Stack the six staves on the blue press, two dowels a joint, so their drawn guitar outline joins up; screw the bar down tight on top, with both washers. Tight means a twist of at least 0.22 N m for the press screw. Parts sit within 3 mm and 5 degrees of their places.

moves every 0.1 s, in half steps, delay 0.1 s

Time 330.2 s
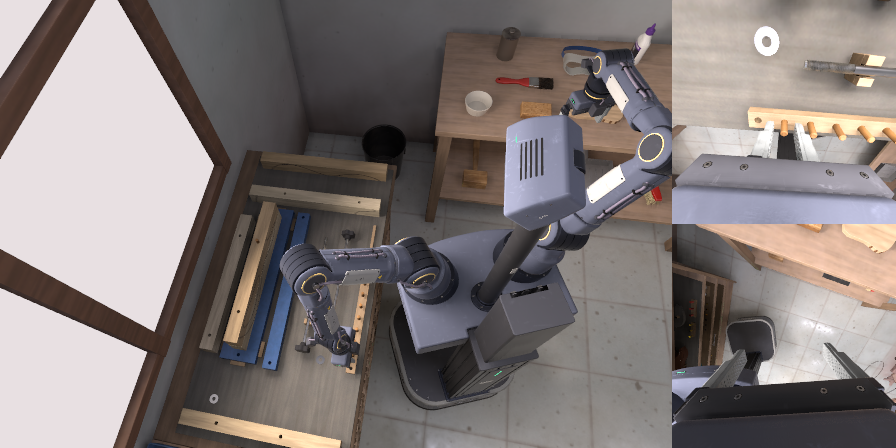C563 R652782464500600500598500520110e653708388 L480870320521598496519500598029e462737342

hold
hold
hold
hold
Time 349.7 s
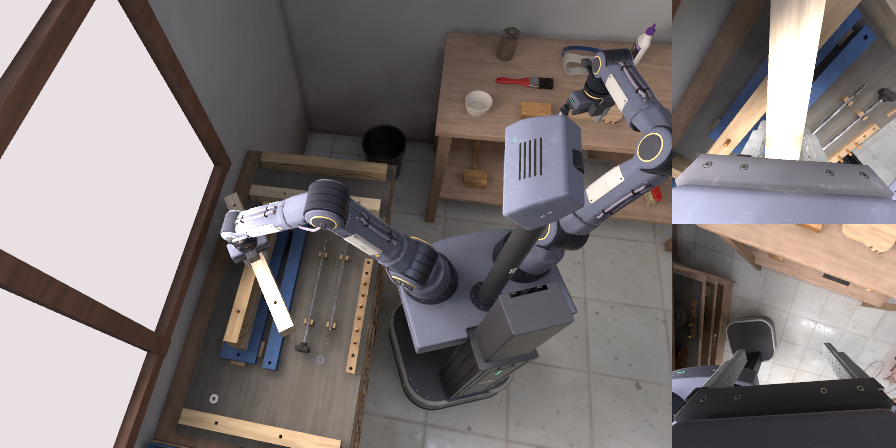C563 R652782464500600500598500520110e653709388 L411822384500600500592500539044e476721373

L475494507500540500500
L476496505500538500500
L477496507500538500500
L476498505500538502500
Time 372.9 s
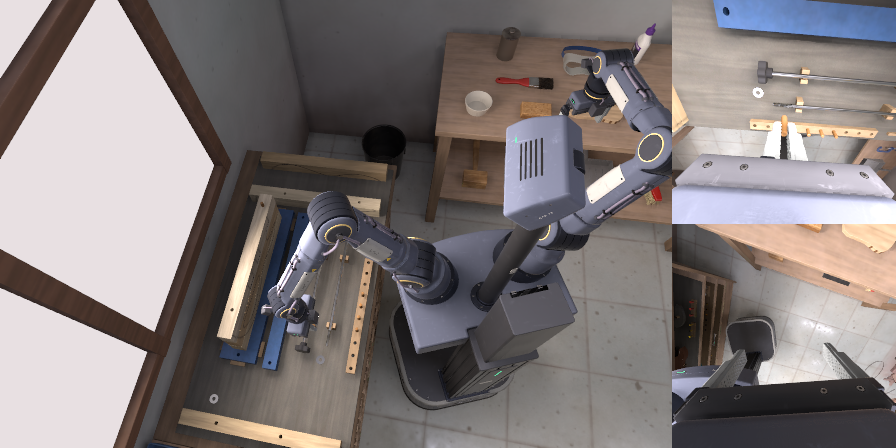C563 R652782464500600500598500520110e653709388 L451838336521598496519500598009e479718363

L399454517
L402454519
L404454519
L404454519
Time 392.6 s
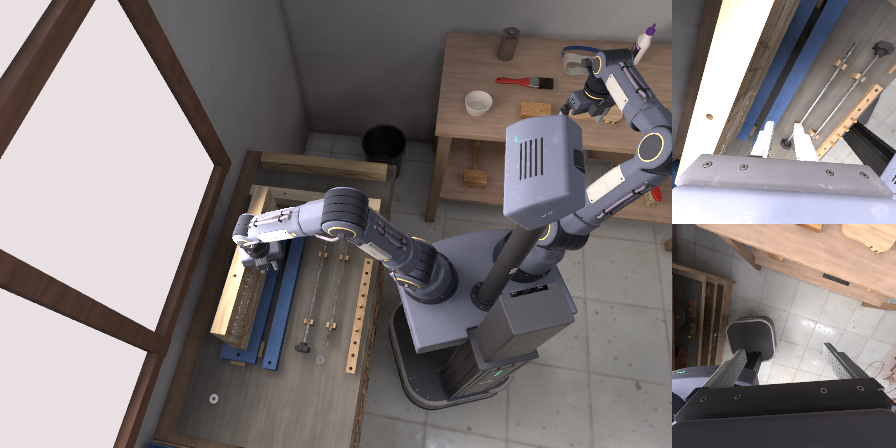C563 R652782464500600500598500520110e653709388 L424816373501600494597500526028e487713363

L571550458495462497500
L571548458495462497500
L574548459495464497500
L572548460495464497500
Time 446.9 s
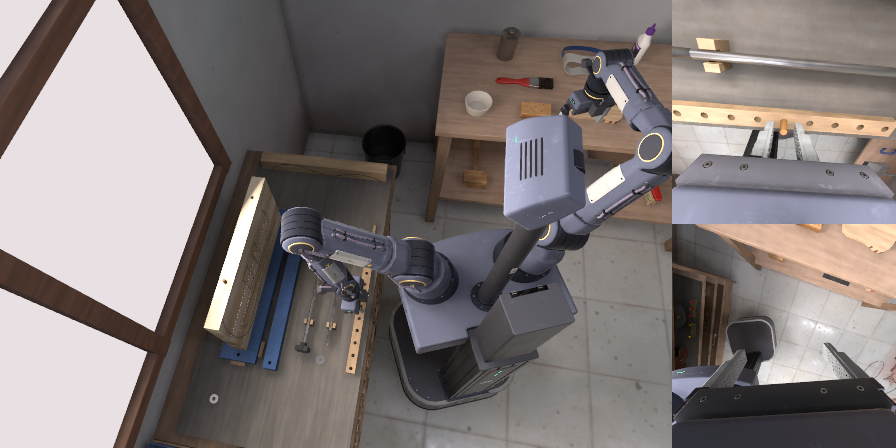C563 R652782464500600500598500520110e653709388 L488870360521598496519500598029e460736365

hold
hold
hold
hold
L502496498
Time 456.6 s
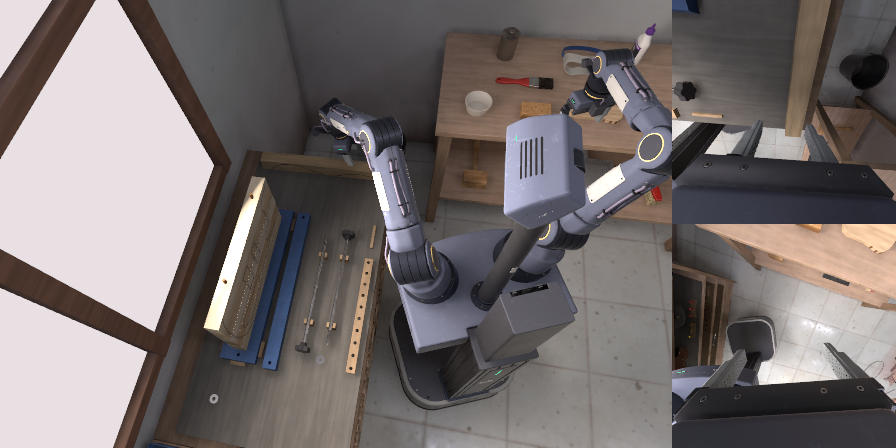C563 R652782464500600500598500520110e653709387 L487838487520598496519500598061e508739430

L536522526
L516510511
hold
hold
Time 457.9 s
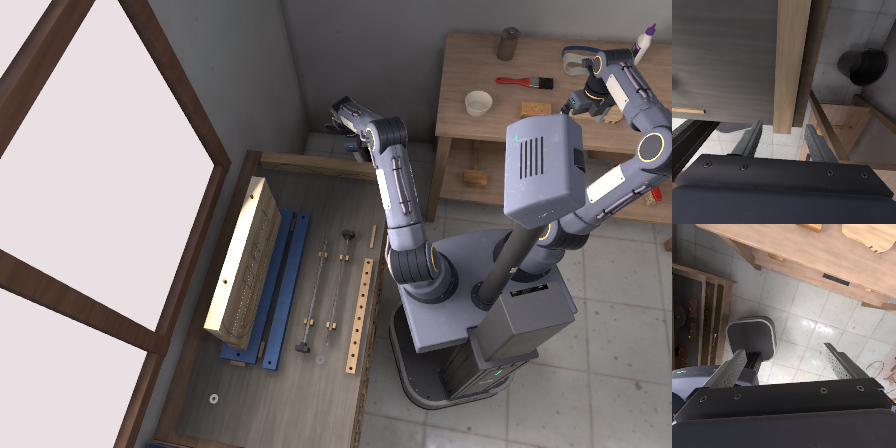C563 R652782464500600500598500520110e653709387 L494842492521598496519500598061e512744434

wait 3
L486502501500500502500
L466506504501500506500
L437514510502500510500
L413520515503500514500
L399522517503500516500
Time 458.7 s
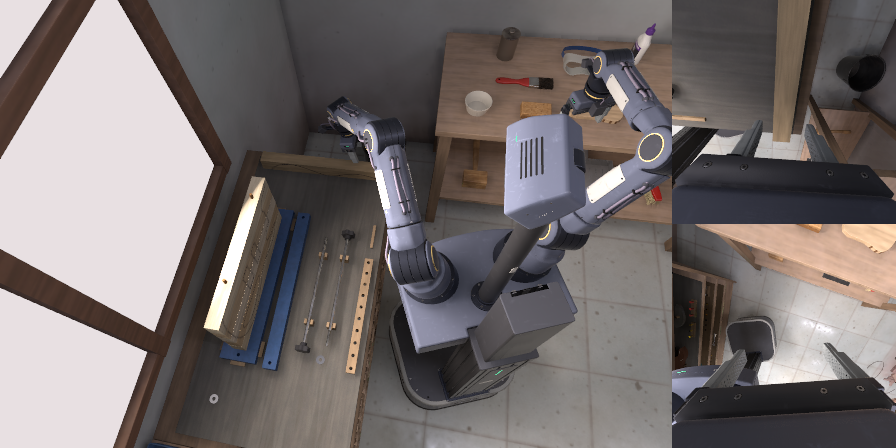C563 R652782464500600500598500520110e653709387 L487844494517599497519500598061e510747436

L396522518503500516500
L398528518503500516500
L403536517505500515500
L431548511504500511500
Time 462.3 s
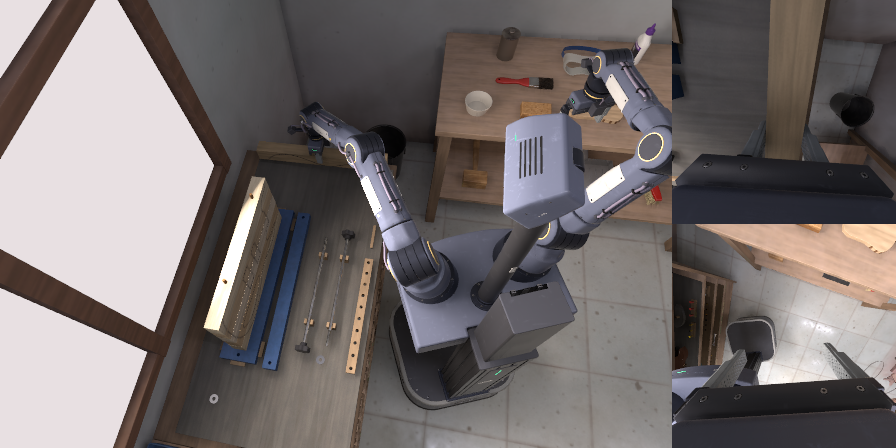C563 R652782464500600500598500520110e653709387 L455854500500600500519500598044e497766440

L485434466500488500500
L481416455500484500500
L478400447500482500500
L475398446500480500500
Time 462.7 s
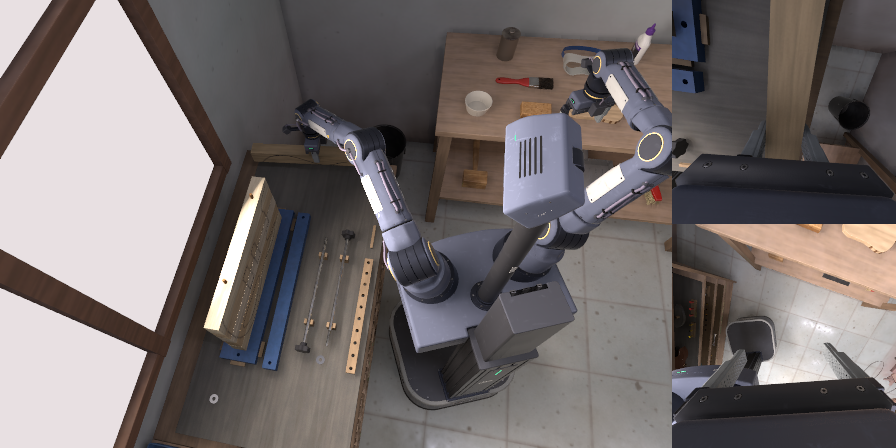C563 R652782464500600500598500520110e653709387 L452843494500600500511500599044e498755436

L473396446500480500500
L475396446500480500500
L475396446500480500500
L476398448500480500500
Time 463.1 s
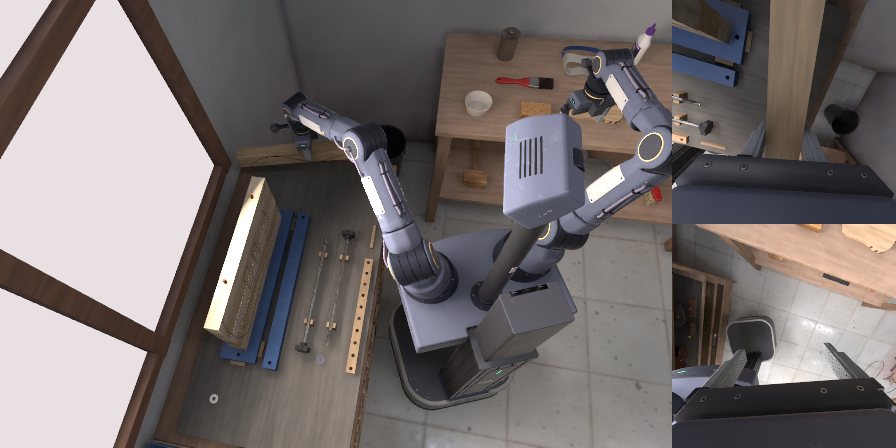C563 R652782464500600500598500520110e653709387 L447822483500600500496500600044e498740428

L473400446498480500500
L473398444498478502500
L472400440500478502500e503464463
L471406432500476500500
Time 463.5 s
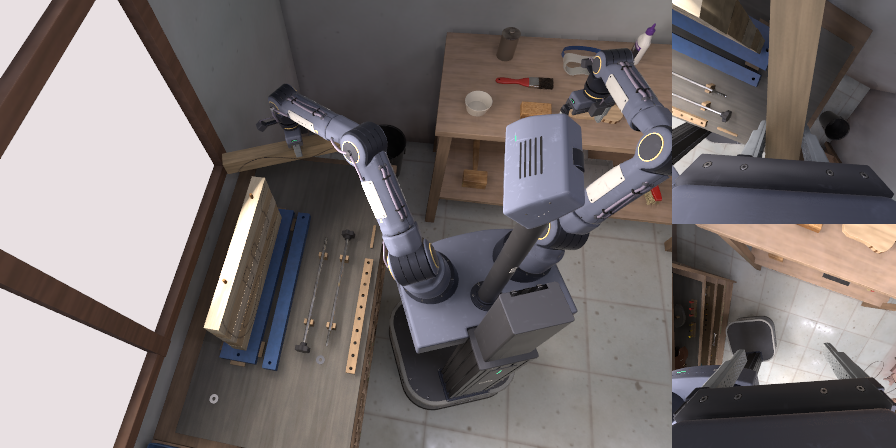C563 R652782464500600500598500520110e653709387 L442802472500600500481500598044e497730419

L465428423500472500500
L456446411500466500500
L455462403500462500500
L452472399500462500500
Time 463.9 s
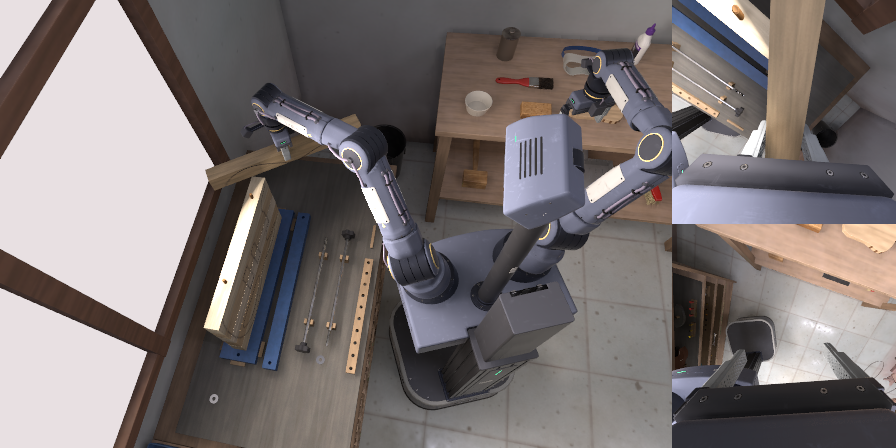C563 R652782464500600500598500520110e653709387 L434787457500600500461500592044e497724410

L452482399500462500500
L452486399498462500500
L454486399498462500500
L454486401500462502500
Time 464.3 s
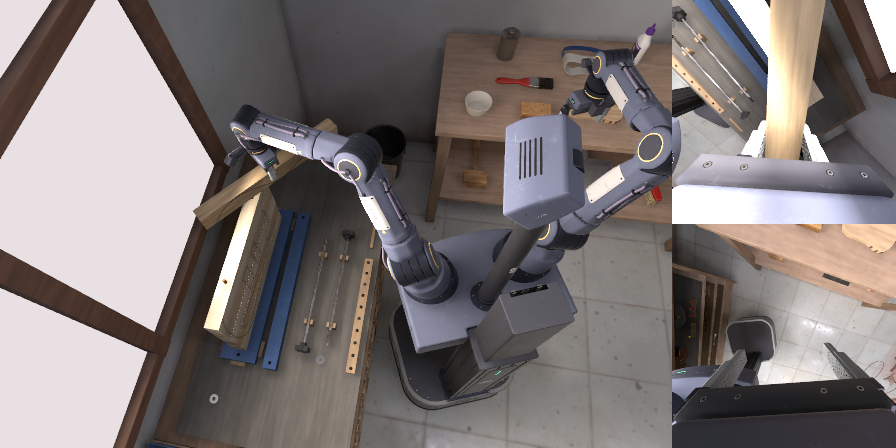C563 R652782464500600500598500520110e653709387 L424783436501600500436500577044e494720401

L454488397500462502500
L454488401500462500500
L452488399498462500500
L452486399498462502500
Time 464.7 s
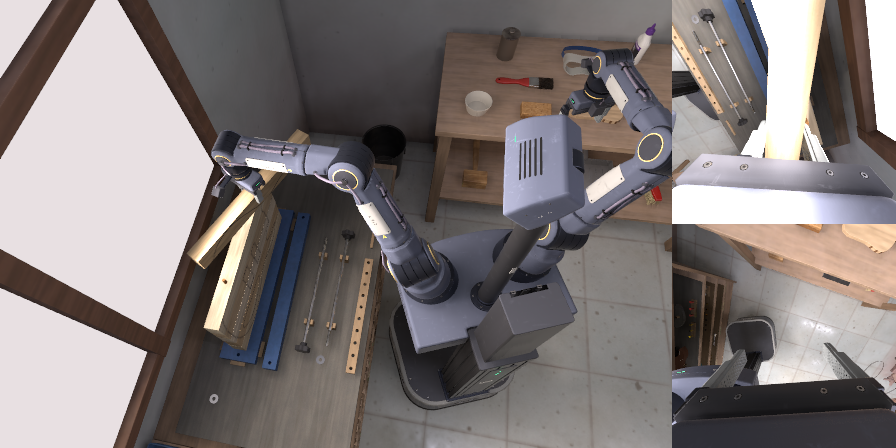C563 R652782464500600500598500520110e653709387 L414782415500600500417500556044e489719395

L457488402498464502500e466514492
L457492404500464500500
L462504418500468500500
L471516436498476500500
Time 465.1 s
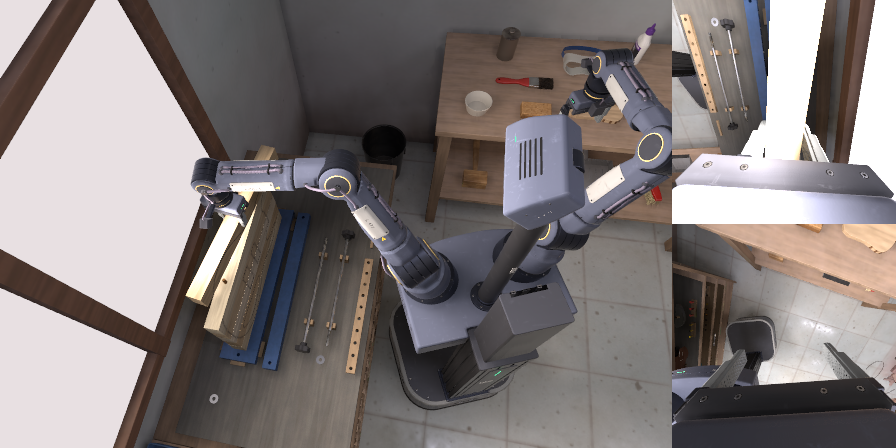C563 R652782464500600500598500520110e653709388 L403781395500600500405500531044e482722393

L487526464498488502500
L498526488
L504514499500500500500
hold
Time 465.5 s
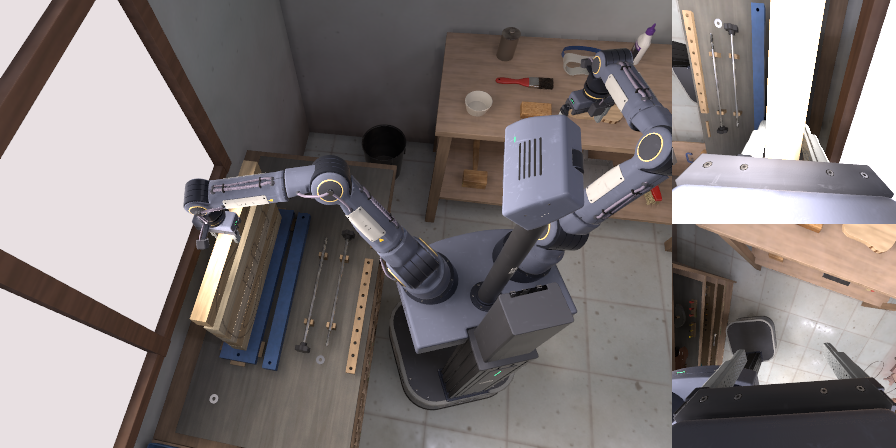C563 R652782464500600500598500520110e653709388 L399786386500600500402500520044e478725392

L504494497
hold
hold
hold
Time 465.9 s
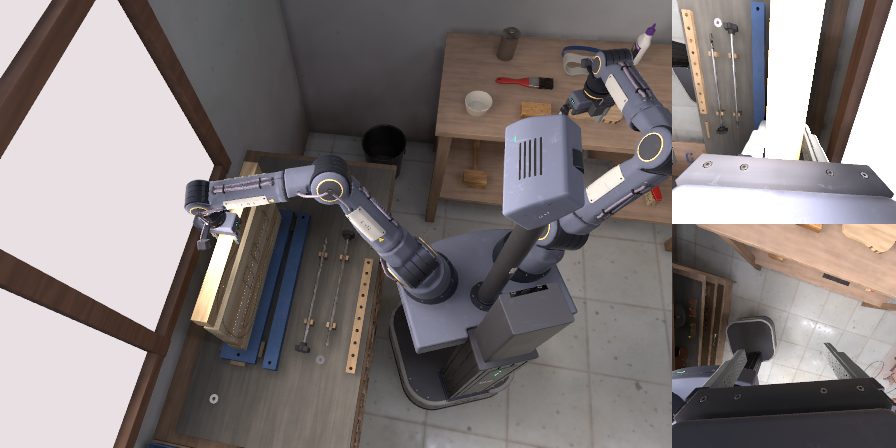C563 R652782464500600500598500520110e653709388 L399787387500600500402500520044e477725392

hold
hold
L506494499
hold
L504492499
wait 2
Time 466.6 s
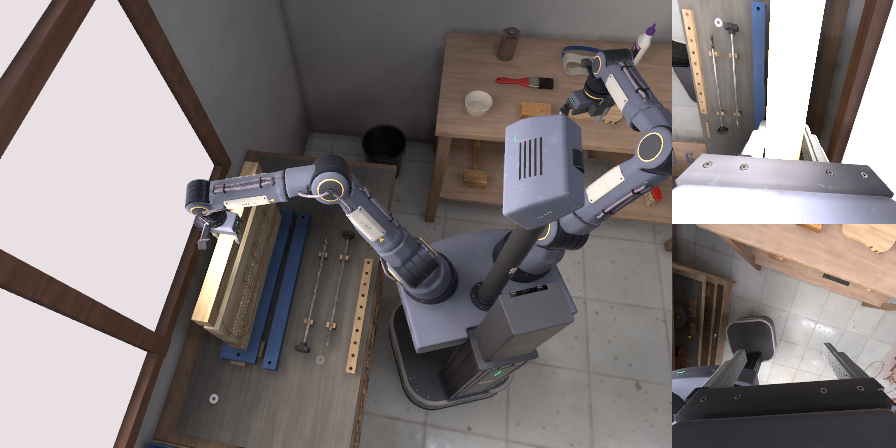C563 R652782464500600500598500520110e653709388 L400787387500600500402500520044e478725392

L504500497
L504506497
L502512500
L502512500
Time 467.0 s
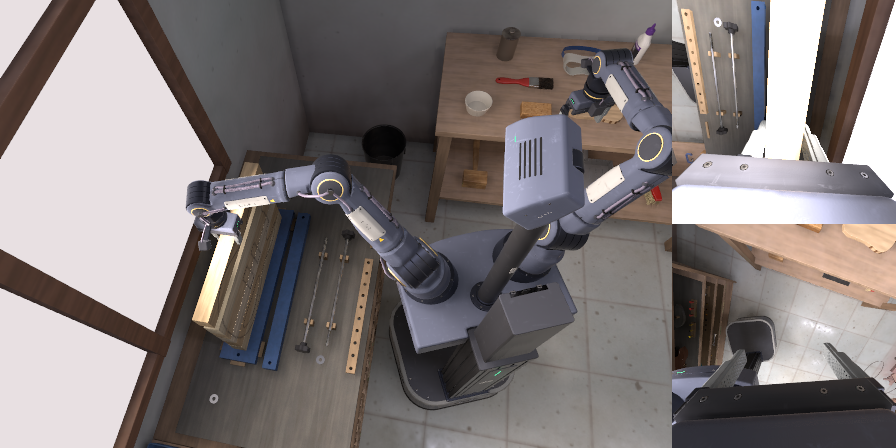C563 R652782464500600500598500520110e653709388 L400789387500600500402500520044e478725392

L504512497
L504508497
L504502499
hold
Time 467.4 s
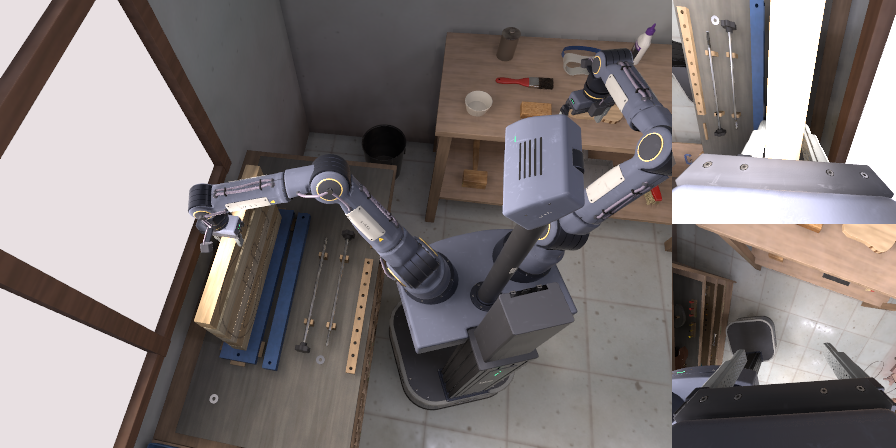C563 R652782464500600500598500520110e653709388 L400792387500600500402500520044e477725393

hold
L502494498
hold
hold
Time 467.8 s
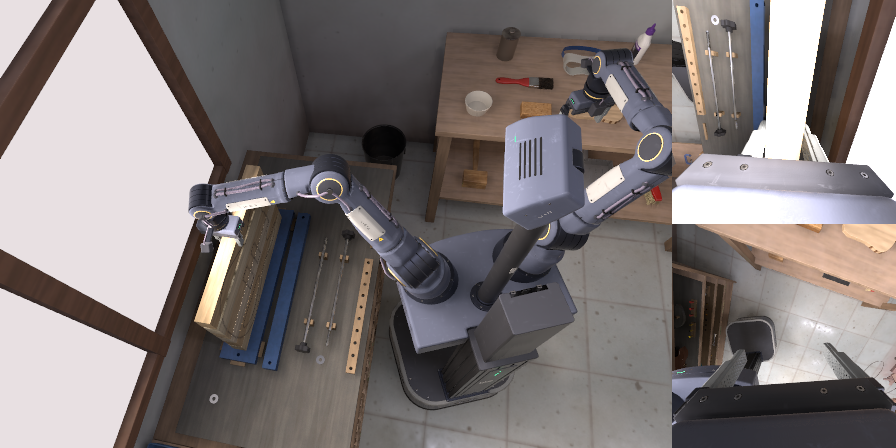C563 R652782464500600500598500520110e653709388 L400792387500600500402500520044e477725393

hold
L504500497
L504506497
L502510500
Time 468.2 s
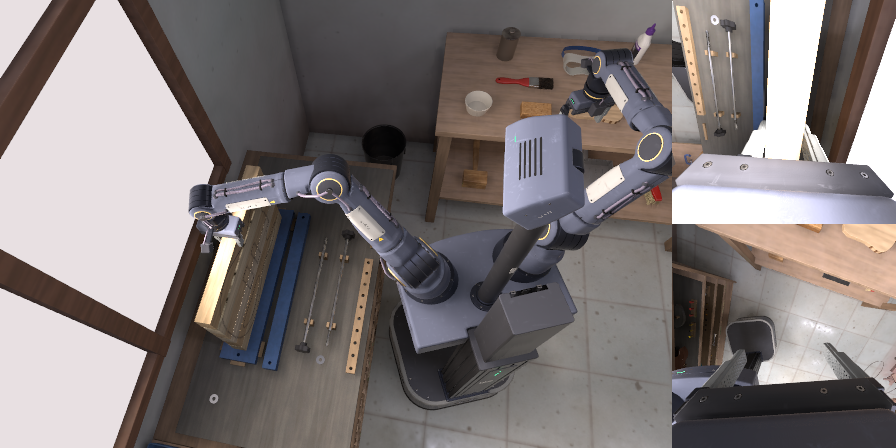C563 R652782464500600500598500520110e653709388 L400793387500600500402500520044e477725393

L502512500500500500516
hold
hold
L502500498
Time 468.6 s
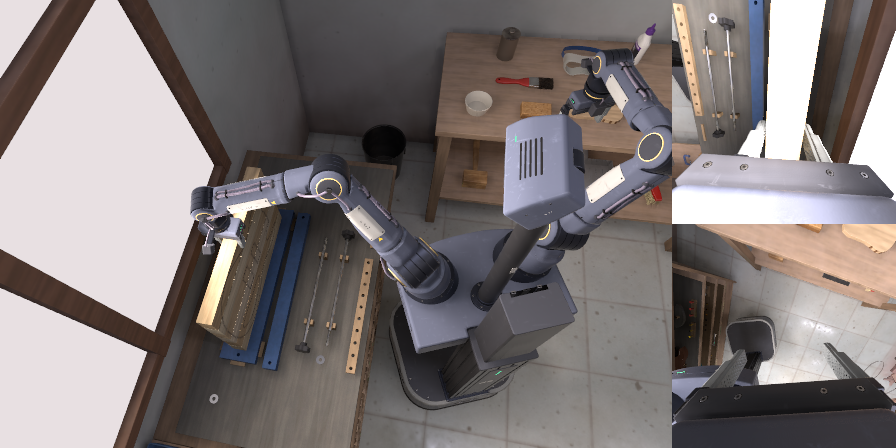C563 R652782464500600500598500520110e653709388 L400795387500600500402500520057e477726393

L502498498
L502484498
L502466498
L504446499
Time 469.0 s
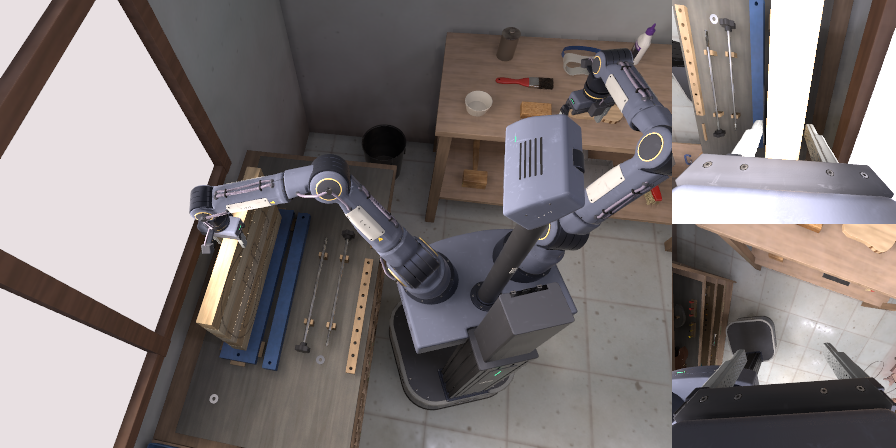C563 R652782464500600500598500520110e653709388 L400793387500600500402500520060e477726393

L509434506502500500500
L532444530506500499500
L556468556510498498500
L573488573512498498500
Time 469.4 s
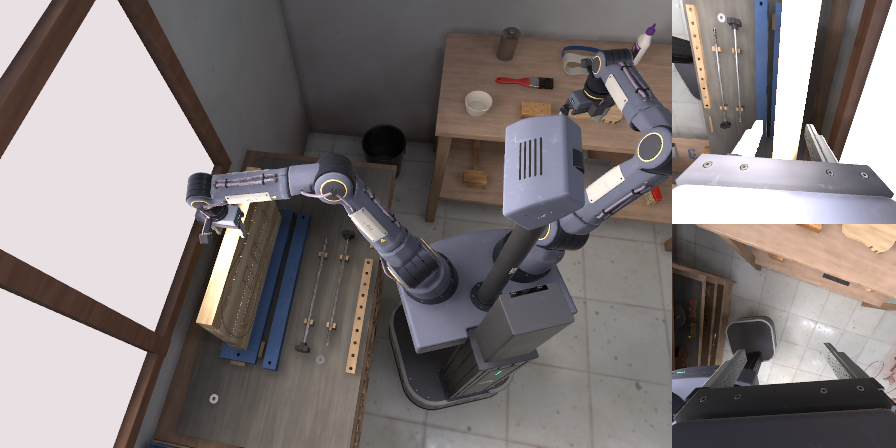C563 R652782464500600500598500520110e653709388 L404782391501600502402500520060e480723391

L578496577514498497500e563460488
L578504579514500497500
L574512575514500497500
L569532572512498498500
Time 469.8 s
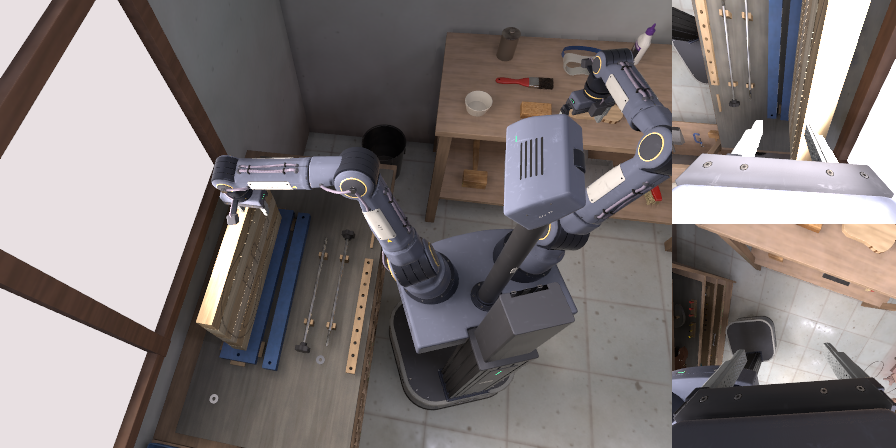C563 R652782464500600500598500520110e653708388 L419782408502599512402500519060e493714388

L563554563510498498500
L550574549508500498500
L537578536508500498500
L522562520
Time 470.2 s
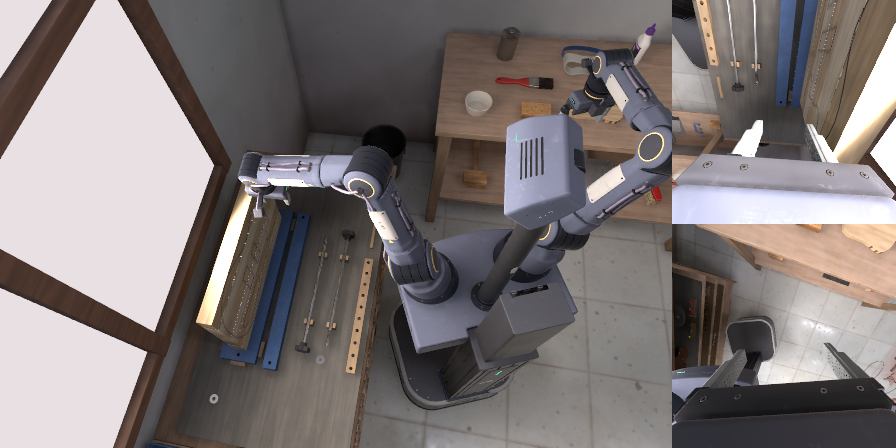C563 R652782464500600500598500520110e653709388 L431795420503598518402500518060e499711386

L514538511504500499500
L507518505
hold
hold
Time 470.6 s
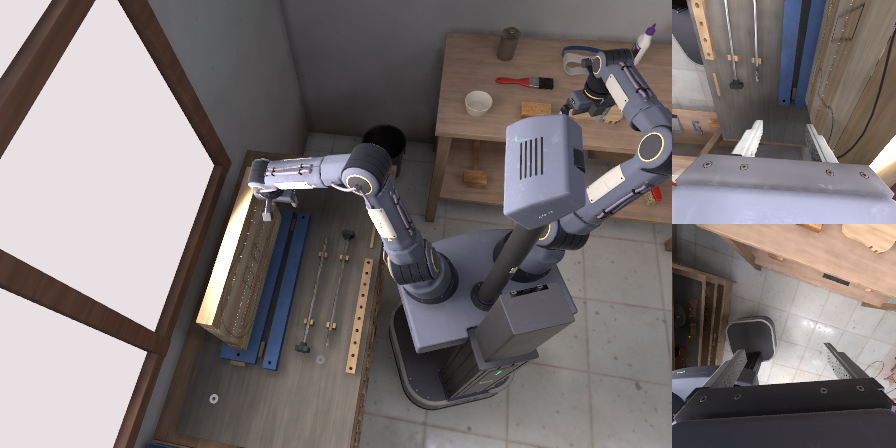C563 R652782464500600500598500520110e653708388 L434803423504598521402500518060e499712389

hold
hold
hold
hold
L500498498
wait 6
L497512486498500500503
L495530473496500501500
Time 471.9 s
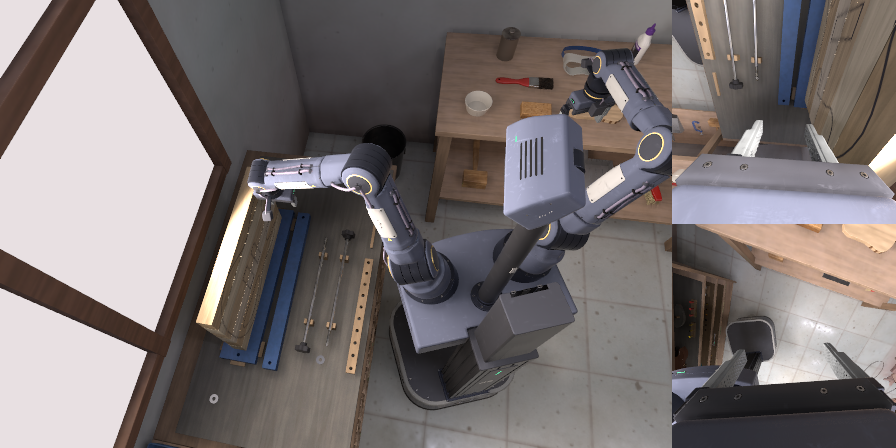C563 R652782464500600500598500520110e653709388 L433803423504598521402500518060e499712389

L493556452494498501500
L490576437492500502500
L488588427490500502495
L488588425490500502500
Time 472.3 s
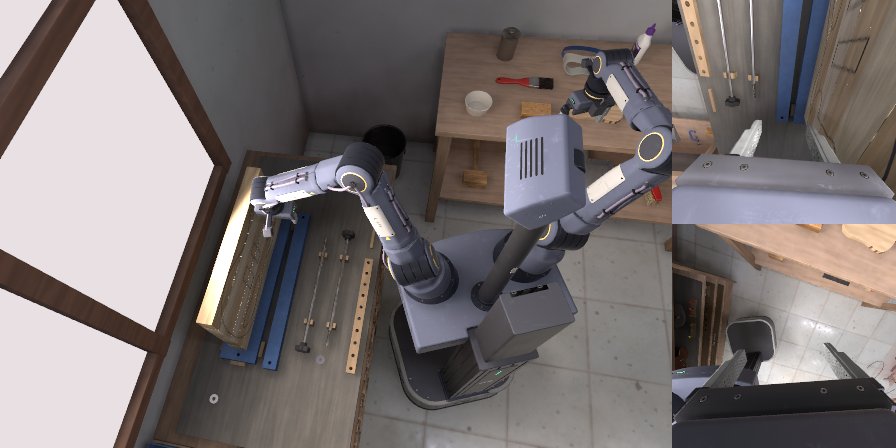C563 R652782464500600500598500520110e653709388 L431816413503599516402500518063e495714391

L487590423490500502500
L487590423490500502505
L488590425490500502500
L488590425491500504500
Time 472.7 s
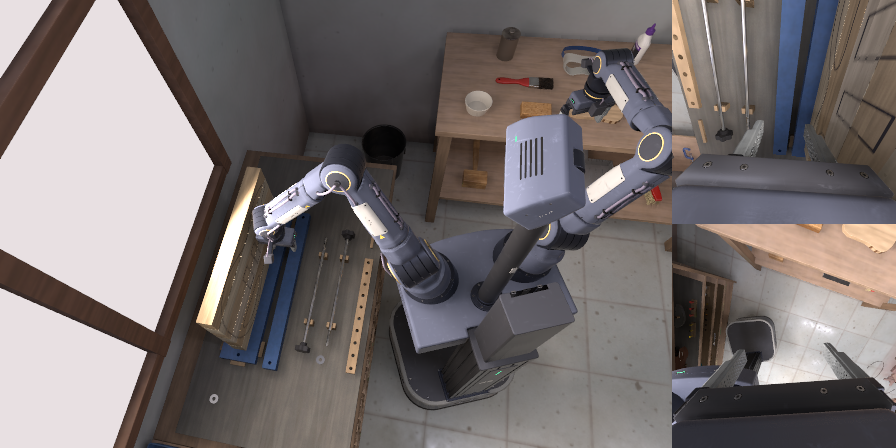C563 R652782464500600500598500520110e653709388 L428836397502600508402501518058e485722396

L488590427491500504500
L489588433490500502500
L492588449492500502500
L496582468
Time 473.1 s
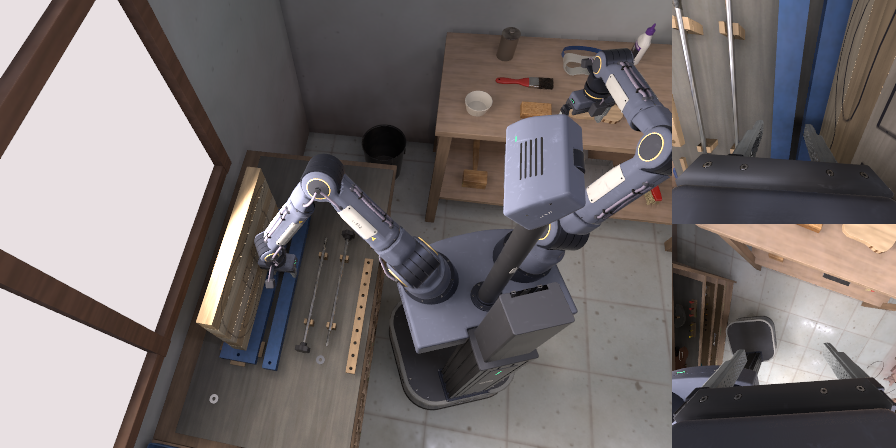C563 R652782464500600500598500520110e653709388 L426855383501600501402501518058e472733399

L499576484498500502500
L501570494
L502556500
L502544500e481536506
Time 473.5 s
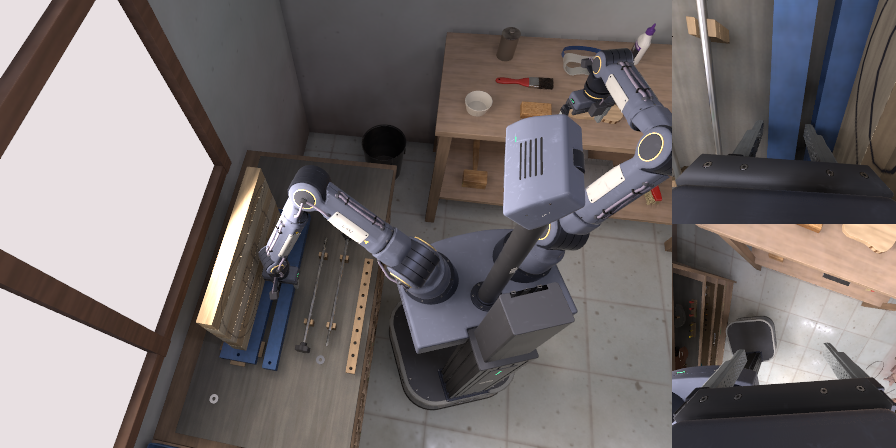C563 R652782464500600500598500520110e653709388 L425871380500600500402500518058e463744399

L500522498
hold
hold
L502498498500500500460
L502498500500500500460
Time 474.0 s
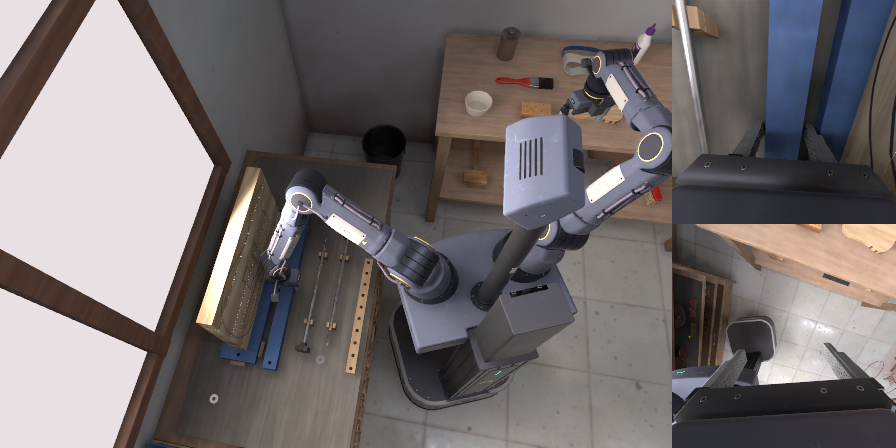C563 R652782464500600500598500520110e653709388 L425875380500600500402500518058e460749400

L502498500500500500460
L502498498500500500460
L500498498500500500490
L500498498500500500490
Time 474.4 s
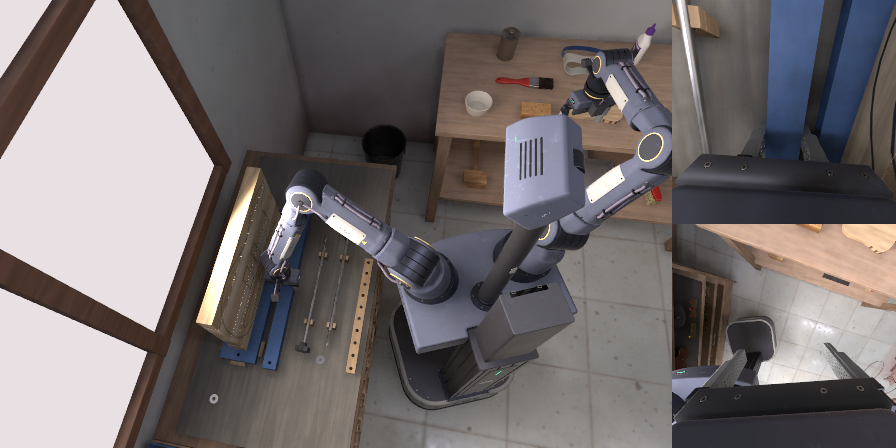C563 R652782464500600500598500520110e653709388 L425875380500600500402500518044e460749400

L500498498500500500490
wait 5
L500484498
L500466498
L500438498
L502418498
L502418500
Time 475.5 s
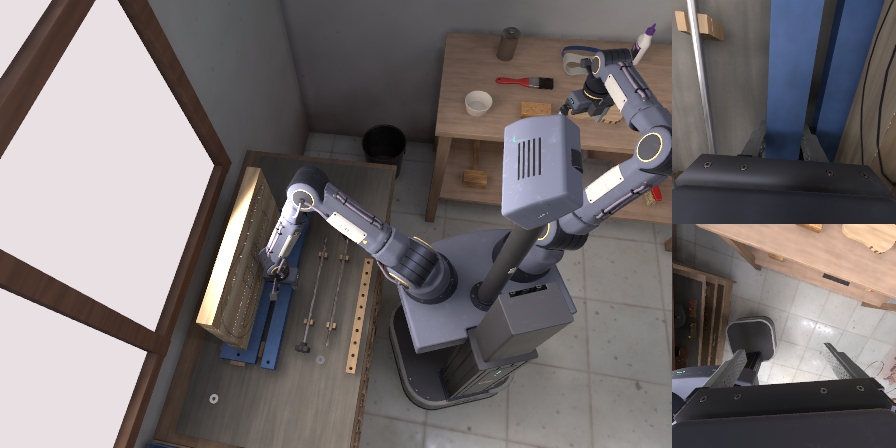C563 R651782464500600500598500520110e653709388 L425870380500600500402501518044e463746400

L502440500
L500468500
hold
L502492500
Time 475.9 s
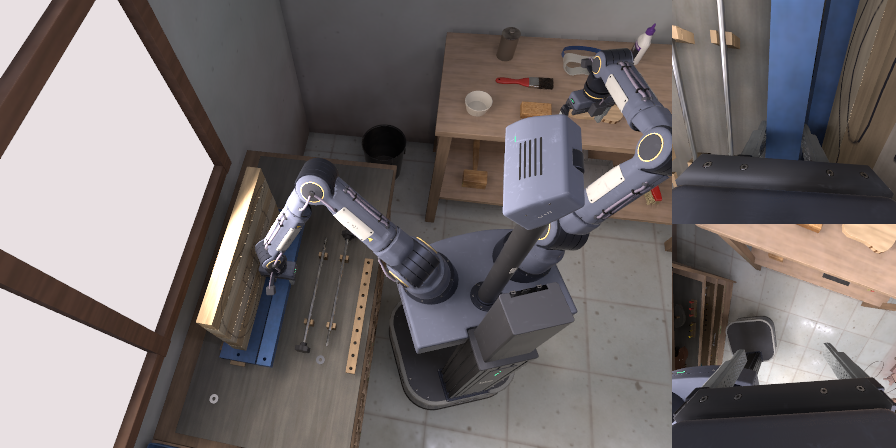C563 R652782464500600500598500520110e653709388 L425859380500600500402500518044e468738399

hold
L504486497
L502474498
L502458498
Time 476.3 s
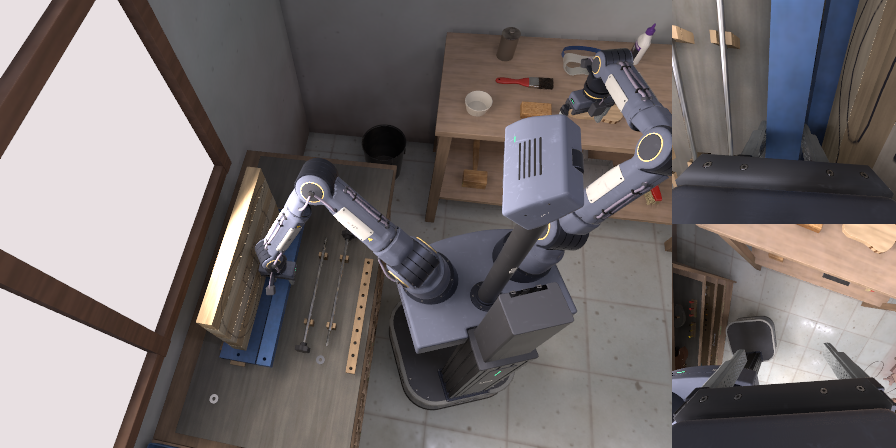C563 R652782464500600500598500520110e653709388 L425859380500600500402500518044e468738399

L502436500
L502420500
L502412500
L502410498
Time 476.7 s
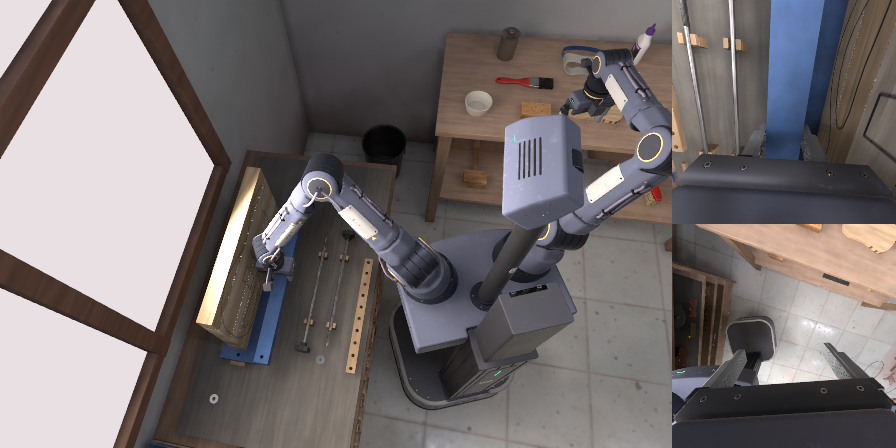C563 R652782464500600500598500520110e653709388 L425848380500600499402500518044e474731398

L500410498
L500412500
L500410500
L502412500
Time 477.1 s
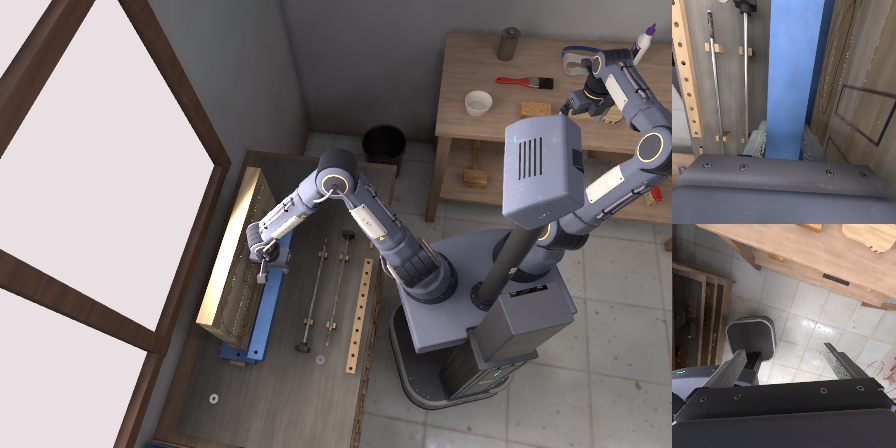C563 R652782464500600500598500520110e653709388 L425831380500600499402500518044e483722394

L502412500
L502410500e537472472
L500408498e533474471
L498410500e528478468
